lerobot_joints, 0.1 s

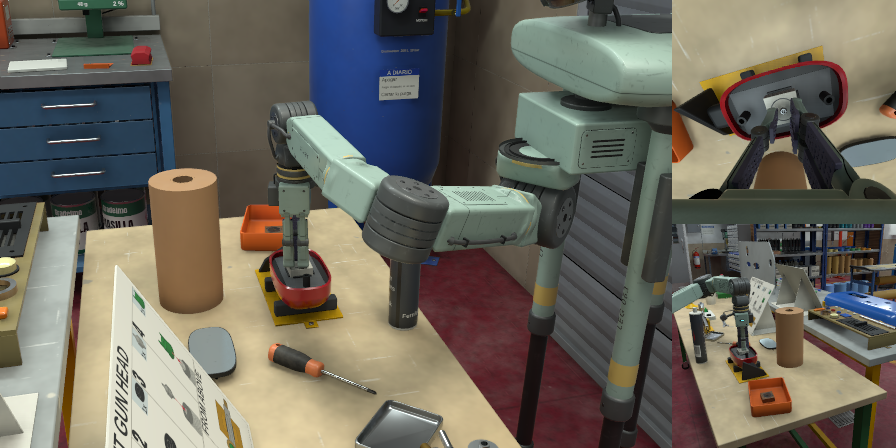R joints -40 103 77 119 72 95 112, 602 -150 95, 0 0 -100, 22 98 0, 16. Torso joints 621. Base. Camera 805 1086 690, -20 -90 -39, -98 21 1
{"j1.pos": -40.2, "j2.pos": 103.1, "j3.pos": 77.0, "j4.pos": 119.2, "j5.pos": 72.1, "j6.pos": 94.6, "j7.pos": 111.6, "grip.pos": 13, "t1.pos": 620.7, "forward.pos": 0.0, "left.pos": 0.0, "turn_left.pos": 0.0}

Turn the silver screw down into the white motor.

{"j1.pos": -41.4, "j2.pos": 106.2, "j3.pos": 78.6, "j4.pos": 119.5, "j5.pos": 70.2, "j6.pos": 91.5, "j7.pos": 85.5, "grip.pos": 13, "t1.pos": 620.7, "forward.pos": -0.1, "left.pos": -0.1, "turn_left.pos": 0.0}
